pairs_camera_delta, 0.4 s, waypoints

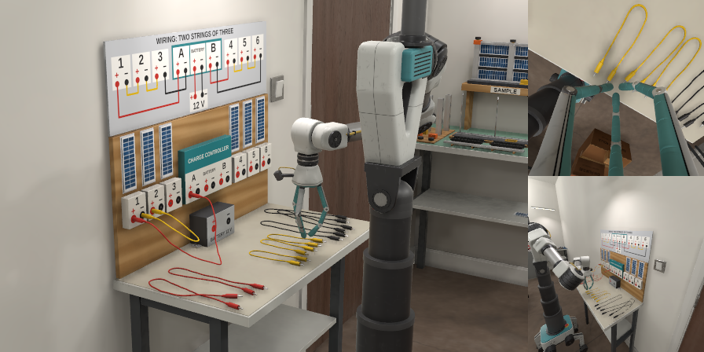R 120 161 2180, -1 96 27, 46 -24 85, 12, tips 0 -13 199, 11 7 199, -11 6 199. Base. Camera 1631, 0 -96 -27

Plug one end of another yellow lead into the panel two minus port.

position x=-4 y=+11 z=+4 rotation rx=-0.1 ry=+1.9 rz=+0.5 grip=-1 thumb thumb_x=+0 thumb_y=+0 thumb_z=+0 index index_x=+0 index_y=+0 index_z=+0 middle middle_x=+0 middle_y=+0 middle_z=+0 | base forward=+0 left=+0 turn_left=+0.0
